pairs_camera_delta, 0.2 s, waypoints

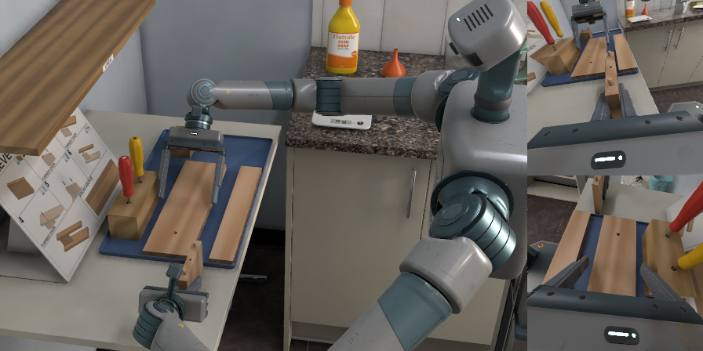R -186 50 1860, -13 98 -18, -98 -10 15, 122. L -154 228 1627, 15 -17 97, 99 9 -14, 18. Base. Camera 1136, 0 -83 -56

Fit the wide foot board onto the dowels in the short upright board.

R: position x=+0 y=+15 z=+10 rotation rx=+0.1 ry=+0.0 rz=+0.0 | L: position x=+1 y=+4 z=+2 rotation rx=-0.3 ry=+0.2 rz=-0.1 grip=-18 | base forward=+0 left=+0 turn_left=+0.0
